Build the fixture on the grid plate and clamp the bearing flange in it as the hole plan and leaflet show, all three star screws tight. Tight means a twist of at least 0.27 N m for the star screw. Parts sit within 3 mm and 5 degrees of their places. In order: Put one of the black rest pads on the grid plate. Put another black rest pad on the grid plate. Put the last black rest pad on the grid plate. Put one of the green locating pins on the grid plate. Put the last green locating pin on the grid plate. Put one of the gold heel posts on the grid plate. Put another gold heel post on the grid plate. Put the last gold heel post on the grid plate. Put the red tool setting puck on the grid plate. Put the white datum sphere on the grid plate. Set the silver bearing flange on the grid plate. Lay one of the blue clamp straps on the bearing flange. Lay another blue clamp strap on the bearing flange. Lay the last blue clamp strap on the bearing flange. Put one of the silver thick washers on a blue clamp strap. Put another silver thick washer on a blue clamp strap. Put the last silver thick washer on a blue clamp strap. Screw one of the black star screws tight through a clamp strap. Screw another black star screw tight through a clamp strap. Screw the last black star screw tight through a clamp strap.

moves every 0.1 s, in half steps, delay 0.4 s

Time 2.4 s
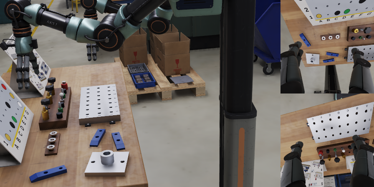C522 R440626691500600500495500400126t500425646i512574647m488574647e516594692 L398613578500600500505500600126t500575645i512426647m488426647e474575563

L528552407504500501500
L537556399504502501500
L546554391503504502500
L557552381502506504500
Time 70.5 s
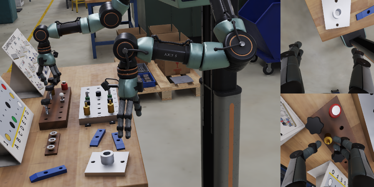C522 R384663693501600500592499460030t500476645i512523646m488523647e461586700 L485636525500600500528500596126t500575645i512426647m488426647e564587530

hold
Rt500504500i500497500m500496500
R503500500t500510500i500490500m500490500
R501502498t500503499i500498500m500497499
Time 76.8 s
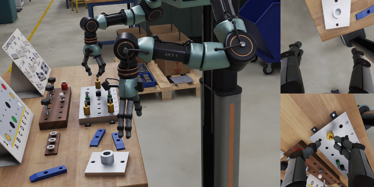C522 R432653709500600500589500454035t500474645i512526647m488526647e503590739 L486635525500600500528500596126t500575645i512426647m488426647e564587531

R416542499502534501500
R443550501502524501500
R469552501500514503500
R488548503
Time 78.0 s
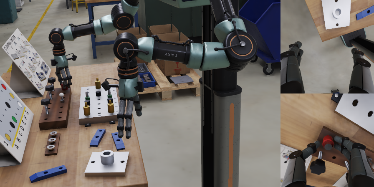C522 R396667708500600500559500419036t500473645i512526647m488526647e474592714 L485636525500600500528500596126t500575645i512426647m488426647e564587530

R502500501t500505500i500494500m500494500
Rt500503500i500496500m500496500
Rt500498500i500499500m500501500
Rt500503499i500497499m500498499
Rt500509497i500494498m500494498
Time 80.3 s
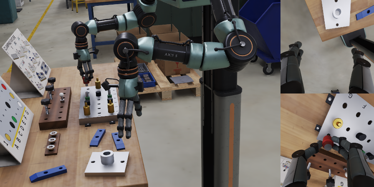C522 R424662708500600500559500419021t500481645i512519646m488519646e500595730 L485635525500600500528500596126t500575645i512426647m488426647e564587530

hold
R502500501
R502506501
R503510500
R503514500
R501516498
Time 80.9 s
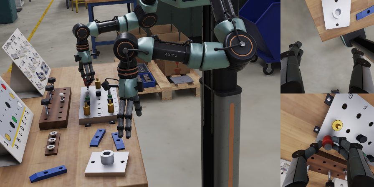C522 R425664708500600500559500419021t500481645i512519646m488519646e501595730 L485635525500600500528500596126t500575645i512426647m488426647e564587530

R502516501
R502512501
R502506501
hold
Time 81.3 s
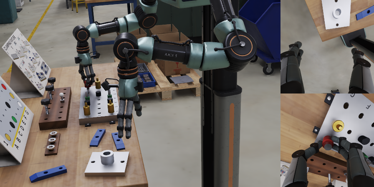C522 R425667708500600500559500419021t500481645i512519646m488519646e501596728 L485635525500600500528500596126t500575645i512426647m488426647e564587530

hold
Rt500509497i500492498m500493498
Rt500503499i500497499m500498499
Rt500499500i500501500m500501500
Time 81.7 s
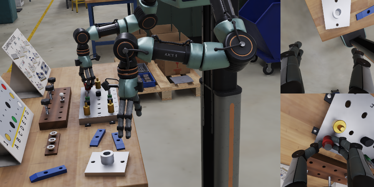C522 R425669708500600500559500419022t500480645i512520647m488519646e501596727 L485636525500600500528500596126t500575645i512426647m488426647e564587530

R502492501t500498500i500502500m500502500
R502472501t500497500i500503500m500503500
R498450493t500496500i500504500m500504500
R480444464500506500500t500495500i500504500m500505500
R459448429500514500500
R444458404500518500500i500502500
R438468392500520500500
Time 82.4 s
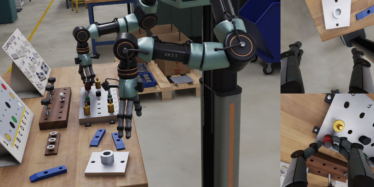C522 R425664707500600500559500419028t500477645i512522647m488522646e500595729 L485635525500600500528500596126t500575645i512426647m488426647e564587530

R439480390500520500500
R441490394500520500500
R447512406500518500500
R458534428502514501500
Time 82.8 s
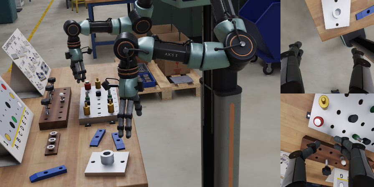C522 R412655686500600500548500412035t500473645i512526647m488526647e490600711 L485636525500600500528500596126t500575645i512426647m488426647e564587531

R477554458
R493564487499504502500
R503558502
R502540504499500502500
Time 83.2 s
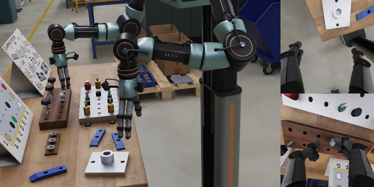C522 R402657669501600500538500407036t500473645i512526647m488526647e479598691 L485636525500600500528500596126t500575645i512426647m488426647e564587530

R500518503
R502504501
hold
hold
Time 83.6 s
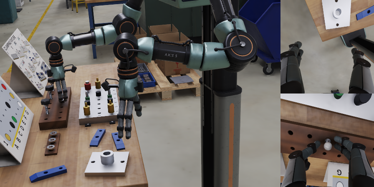C522 R401669667501600500536500407036t500473645i512526647m488526647e477597688 L485636525500600500528500596126t500575645i512426647m488426647e564587530

R502498504t500504500i500496500m500496500
R502500504i500495500m500495500
Rt500504500i500495500m500495500
Rt500504500i500495500m500495500
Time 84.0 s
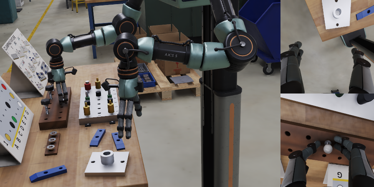C522 R401670667500600500537500407036t500473645i512526647m488526647e477597688 L485636525500600500528500596126t500575645i512426647m488426647e564587530

Rt500504500i500495500m500495500
Rt500504500i500495500m500495500
Rt500504500i500495500m500495500
Rt500504500i500495500m500495500
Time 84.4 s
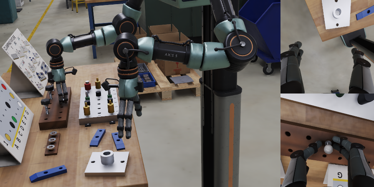C522 R401670668500600500537500407025t500479645i512520647m488520647e477597688 L485636525500600500528500596126t500575645i512426647m488426647e564587530

Rt500504500i500495500m500495500
Rt500504500i500495500m500495500
Rt500504500i500496500m500495500
Rt500501500i500499499m500499499
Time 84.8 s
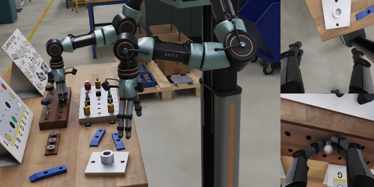C522 R401670667500600500537500407016t500483645i512515647m488515647e477597688 L485636525500600500528500596126t500575645i512426647m488426647e564587530

Rt500503498i500497498m500497498
Rt500506497i500494497m500495497
Rt500508497i500493498m500494498
hold
R502486501i500494498
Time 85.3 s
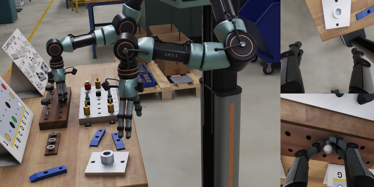C522 R401670667500600500537500407011t500485646i512513647m488512647e477597688 L485636525500600500528500596126t500575645i512426647m488426647e564587530

R503464502
R505438507
R510416510
R530416527
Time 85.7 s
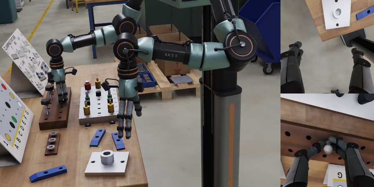C522 R401670667500600500537500407008t500486645i512512647m488512646e477597688 L485636525500600500528500596126t500575645i512426647m488426647e564587530

R560442550
R582470571
R590486580
R590498582
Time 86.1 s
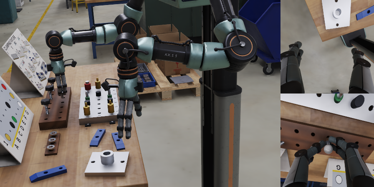C522 R403656669500600500536500407008t500486645i512512647m488512646e481599692 L485636525500600500528500596126t500575645i512426647m488426647e564587530

R590508582
R589514581
R588518578
R583522572
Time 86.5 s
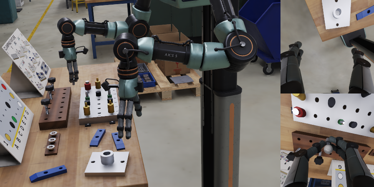C522 R419650683500600500537500407008t500486645i512512646m488512646e496602711 L485636525500600500528500596126t500575645i512426647m488426647e564587530

R576528566
R565536557
R547540540
R528540525
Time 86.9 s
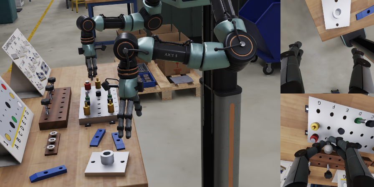C522 R437654700500600500537500407008t500486645i512512646m488512646e511593735 L485635525500600500528500596126t500575645i512426647m488426647e564587530

R512534510
R506524502
hold
R500500500
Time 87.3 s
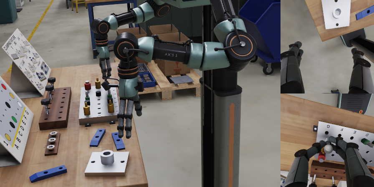C522 R449663711500600500537500407008t500486645i512512646m488512646e518585745 L485635525500600500528500596126t500575645i512426647m488426647e564587531

hold
hold
R503500500
R502502497
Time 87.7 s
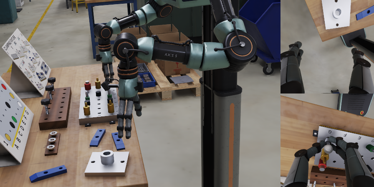C522 R450666711500600500537500407008t500486645i512512646m488512646e519587743 L485636525500600500528500596126t500575645i512426647m488426647e564587531

R501506498
R501512498
R502516501
R502516501
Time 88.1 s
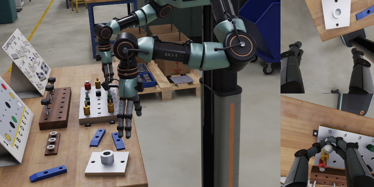C522 R450666711500600500536499407008t500486645i512512646m488512646e520587743 L485635525500600500528500596126t500575645i512426647m488426647e564587531

R502516501
R503514500
hold
R502502501
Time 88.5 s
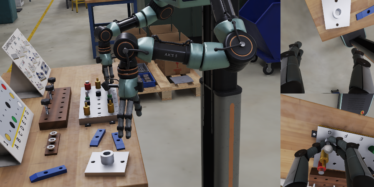C522 R450670710500600500537499407008t500486645i512512646m488512646e520589740 L485635525500600500528500596126t500575645i512426647m488426647e564587531

hold
hold
Rt500505498i500496499m500496499 L490506510t500496500i500504500m500504500
R500500500t500502499i500499499m500499499 L478516518t500488500i500512500m500512500
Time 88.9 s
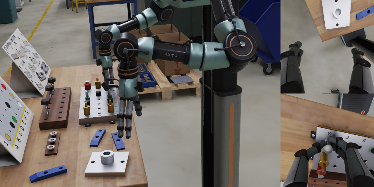C522 R450671710500600500537500407008t500486645i512511646m488512646e520590739 L485635525500600500528500596126t500575645i512426647m488426647e564587531

R500498500t500499500i500501500m500501500 L466524527t500488500i500512500m500512500
R502494501t500498500i500502500m500502500 L461528530t500490500i500511500m500511500
R502478501t500497500i500503500m500504500 L455534533t500493500i500511500m500511500
R498454499t500496500i500504500m500505500 L453540537t500494500i500511500m500511500
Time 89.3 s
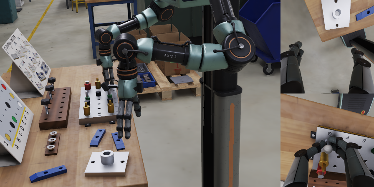C522 R450671710500600500537500407009t500486645i512511646m488512646e520590739 L483637526500600500528500596122t500570646i512431647m488431647e561591535

R488428493t500493500i500509500m500509500 L454544538t500494500i500511500m500511500
R474412487 L457546535t500494500i500511500m500511500
R458402479 L459550532t500493500i500511500m500511500
R449406474 L465550528t500492500i500511500m500511500
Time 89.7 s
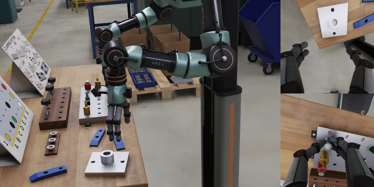C522 R449665710500600500536500407017t500482645i512515646m488516646e520588742 L472646534500600500528500596094t500558646i512447647m488447647e550600550

R443410472 L473548522t500491500i500505500m500505500
R447422473 L482544513t500491500i500505500m500505500
R461444479 L489534507t500491500
R476464486 L496526505t500503500i500501500m500501500
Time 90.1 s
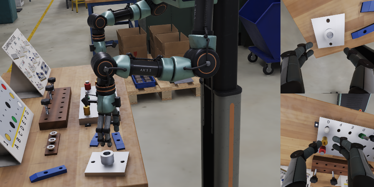C522 R441648707500600500537500407028t500477645i512522646m488522646e510584747 L465655540501600500528500596076t500551646i512458647m488458647e541603563

R488480493 Lt500496499i500507499m500507499
L504504501i500501500m500501500
Lt500496500
L503498500t500498500i500499500m500499500
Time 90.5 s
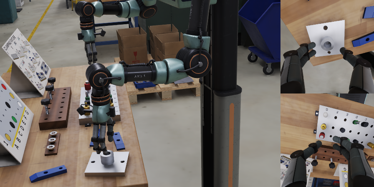C522 R432636702500600500537499407028t500477645i512522646m488522646e500587742 L461663542500600500528500596063t500542646i512462647m488462647e537604566

Lt500498500i500499500m500499500
Li500499500m500499500
hold
L502496497
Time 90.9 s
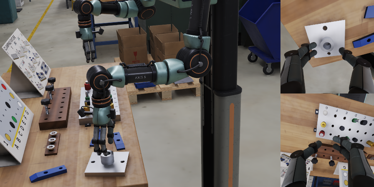C522 R431635702500600500537500407028t500477645i512522646m488522646e499587742 L462664542500600500528500596058t500539645i512464647m488464647e538604566

hold
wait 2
L502516501
L503532502
L503538502
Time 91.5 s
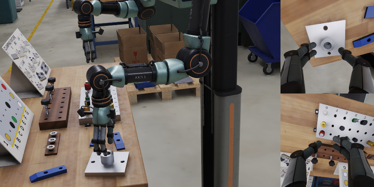C522 R431635702500600500537500407028t500477645i512522646m488522646e499587742 L462663542500600500528500596058t500538645i512463647m488463647e538604566

L502536501
L502530501
L502522501
L502510501
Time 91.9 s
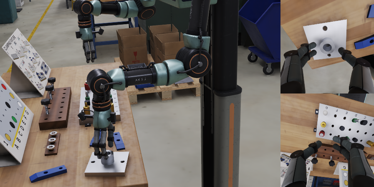C522 R431635702500600500537500407028t500477645i512522646m488522646e499587742 L462669542500600500528500596058t500538645i512463647m488463647e537604567

hold
hold
hold
hold
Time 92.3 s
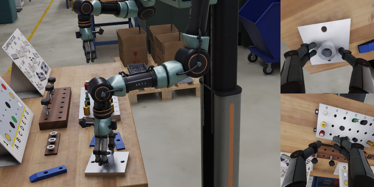C522 R431635702500600500537500407028t500477645i512522646m488522646e499587742 L462674543500600500528500596058t500538645i512463647m488463647e537604567

hold
L503500500
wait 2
L503498500
hold
Lt500492500i500508500m500508500
L501498498500498500500t500488500i500512500m500512500
Lt500488500i500512500m500512500
Lt500492500
L503498500t500495499i500505499m500504499
Lt500486495i500511496m500510496
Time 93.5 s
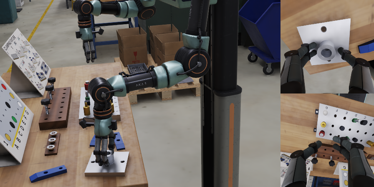C522 R431635702500600500537500407028t500477645i512522646m488522646e499587742 L462674543500600500527500596047t500533645i512469647m488469647e537604567

Lt500477491i500518494m500517494
Lt500477491i500519494m500517494
Lt500476491i500520494m500519495
Lm500519494
hold
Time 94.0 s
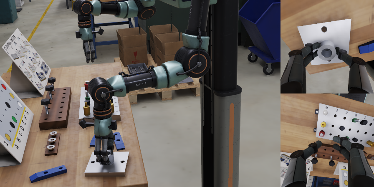C522 R431635702500600500537500407028t500477645i512522646m488522646e499587742 L462674543500600500527500596034t500526645i512474646m488475646e537604567

hold
L501490498500502500500
L500476500500508500500
L494462498500516500500
L490452497499526502500
L487450497499538502500
L483440496502548501500
L480438497502554501500
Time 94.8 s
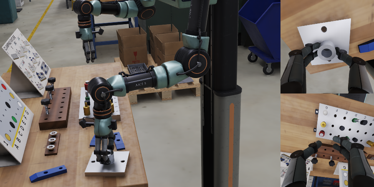C522 R431635702500600500537500407028t500477645i512522646m488522646e499587742 L462672543501600500531500595034t500526645i512474647m488475646e537604567

L478442495500560500500
L480450497500560500500
L480452497500556500500
L483458496500550500500
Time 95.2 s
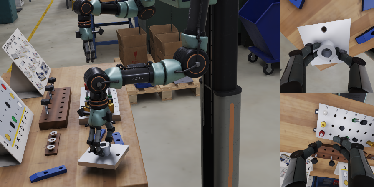C522 R431635702500600500537500407028t500477645i512522646m488522646e499587742 L457660542499600500561501579034t500526645i512474647m488475646e534603566

L487464497500544500500
L490470497500534500500
L494478498500524500500
L496484499500514500500
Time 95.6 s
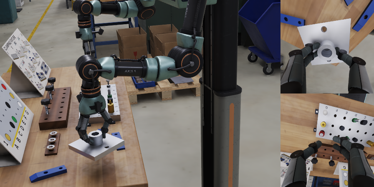C522 R431635702500600500537500407028t500477645i512522646m488522646e499587742 L453652541500600500588500548034t500526645i512474647m488475646e529602564

L500490500500506500500
hold
hold
hold
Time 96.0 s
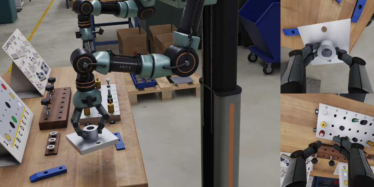C522 R431635702500600500537500407028t500477645i512522646m488522646e500587742 L451648540500600500595500530034t500526645i512474647m488475646e526601564

hold
B499499498
B497499491
L503492502 B494499481
B491498470
